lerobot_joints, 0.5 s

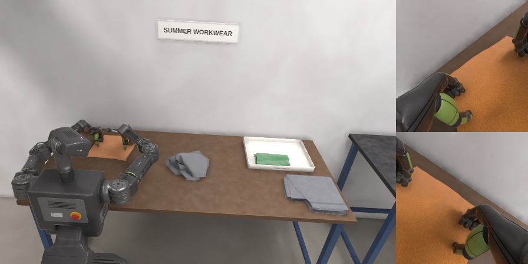R joints 92 21 -90 67 63 -64 58, 673 -89 19, 3 9 -100, 100 -6 2, 41, tips 15 19 125, 21 75 125, 4 75 125, -13 76 121, -28 78 109. L joints 82 19 -70 60 58 -66 36, 691 100 21, 1 -10 -99, -99 10 -2, 41, tips 15 -19 125, 21 -75 126, 4 -75 126, -13 -76 122, -27 -78 109. Torso joints 239. Base. Camera -956 -563 1154, 85 0 -52, 3 -100 5
{"right_j1.pos": 91.7, "right_j2.pos": 20.7, "right_j3.pos": -90.2, "right_j4.pos": 67.3, "right_j5.pos": 62.6, "right_j6.pos": -63.9, "right_j7.pos": 58.3, "right_grip.pos": 43, "right_thumb_x.pos": 15.3, "right_thumb_y.pos": 18.9, "right_thumb_z.pos": 124.5, "right_index_x.pos": 21.3, "right_index_y.pos": 75.0, "right_index_z.pos": 125.1, "right_middle_x.pos": 4.1, "right_middle_y.pos": 75.4, "right_middle_z.pos": 125.0, "right_ring_x.pos": -12.7, "right_ring_y.pos": 76.0, "right_ring_z.pos": 121.4, "right_little_x.pos": -27.9, "right_little_y.pos": 77.9, "right_little_z.pos": 109.4, "left_j1.pos": 82.3, "left_j2.pos": 19.2, "left_j3.pos": -70.3, "left_j4.pos": 59.6, "left_j5.pos": 58.2, "left_j6.pos": -65.9, "left_j7.pos": 35.9, "left_grip.pos": 43, "left_thumb_x.pos": 15.1, "left_thumb_y.pos": -18.8, "left_thumb_z.pos": 124.6, "left_index_x.pos": 21.2, "left_index_y.pos": -75.0, "left_index_z.pos": 125.7, "left_middle_x.pos": 3.6, "left_middle_y.pos": -75.3, "left_middle_z.pos": 125.8, "left_ring_x.pos": -12.7, "left_ring_y.pos": -76.0, "left_ring_z.pos": 121.7, "left_little_x.pos": -27.5, "left_little_y.pos": -77.5, "left_little_z.pos": 109.4, "t1.pos": 239.3, "forward.pos": 0.0, "left.pos": 0.0, "turn_left.pos": 0.0}

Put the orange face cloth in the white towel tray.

{"right_j1.pos": 91.4, "right_j2.pos": 20.7, "right_j3.pos": -90.3, "right_j4.pos": 67.0, "right_j5.pos": 62.4, "right_j6.pos": -63.6, "right_j7.pos": 58.3, "right_grip.pos": 44, "right_thumb_x.pos": 14.5, "right_thumb_y.pos": 17.9, "right_thumb_z.pos": 124.5, "right_index_x.pos": 21.2, "right_index_y.pos": 75.1, "right_index_z.pos": 125.1, "right_middle_x.pos": 4.1, "right_middle_y.pos": 75.3, "right_middle_z.pos": 125.8, "right_ring_x.pos": -12.7, "right_ring_y.pos": 76.4, "right_ring_z.pos": 121.3, "right_little_x.pos": -27.9, "right_little_y.pos": 77.7, "right_little_z.pos": 109.4, "left_j1.pos": 81.9, "left_j2.pos": 19.3, "left_j3.pos": -70.3, "left_j4.pos": 59.5, "left_j5.pos": 58.0, "left_j6.pos": -65.5, "left_j7.pos": 35.9, "left_grip.pos": 43, "left_thumb_x.pos": 14.4, "left_thumb_y.pos": -17.8, "left_thumb_z.pos": 123.7, "left_index_x.pos": 21.1, "left_index_y.pos": -75.2, "left_index_z.pos": 125.9, "left_middle_x.pos": 4.6, "left_middle_y.pos": -74.8, "left_middle_z.pos": 124.9, "left_ring_x.pos": -12.7, "left_ring_y.pos": -76.5, "left_ring_z.pos": 121.7, "left_little_x.pos": -27.4, "left_little_y.pos": -77.4, "left_little_z.pos": 109.5, "t1.pos": 239.3, "forward.pos": 0.0, "left.pos": 0.0, "turn_left.pos": 0.0}
